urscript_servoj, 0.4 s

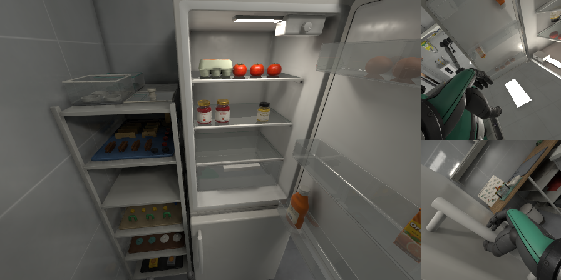R joints -24 84 -58 61 68 90 115, 234 -575 1041, 59 81 -2, 81 -59 0, 32, tips 14 25 123, 23 72 125, 6 72 125, -10 40 68, -21 39 60. L joints -31 10 -10 103 144 -81 67, 248 76 1142, 19 -15 97, -15 97 18, 60, tips 15 -9 125, 21 -84 125, 4 -84 125, -12 -85 122, -26 -83 111. Torso joints 446. Base. Head 0 28. Camera 92 0 1534, 88 0 -47, 0 -100 0
servoj([-0.4181, 1.4713, -1.0071, 1.0609, 1.1833, 1.5718, 1.9985]) # right
rq_move(169) # right
set_thumb([0.014, 0.025, 0.123]) # right
set_index([0.023, 0.072, 0.125]) # right
set_middle([0.006, 0.072, 0.125]) # right
set_ring([-0.010, 0.040, 0.068]) # right
set_little([-0.021, 0.039, 0.060]) # right
servoj([-0.5387, 0.1829, -0.1755, 1.8041, 2.5092, -1.4150, 1.1766]) # left
rq_move(96) # left
set_thumb([0.015, -0.009, 0.125]) # left
set_index([0.021, -0.084, 0.125]) # left
set_middle([0.004, -0.084, 0.125]) # left
set_ring([-0.012, -0.085, 0.122]) # left
set_little([-0.026, -0.083, 0.111]) # left
set_torso([0.446])
set_base([0.000, 0.000, 0.0000])
set_head([-0.0009, 0.4883])

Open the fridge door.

servoj([-0.4217, 1.4296, -1.0122, 0.9614, 1.1731, 1.6156, 2.0508]) # right
rq_move(161) # right
set_thumb([0.015, 0.021, 0.124]) # right
set_ring([-0.010, 0.040, 0.066]) # right
rq_move(94) # left
set_thumb([0.015, -0.009, 0.124]) # left
set_index([0.021, -0.085, 0.126]) # left
set_little([-0.027, -0.087, 0.109]) # left
set_base([0.000, 0.000, -0.0003])
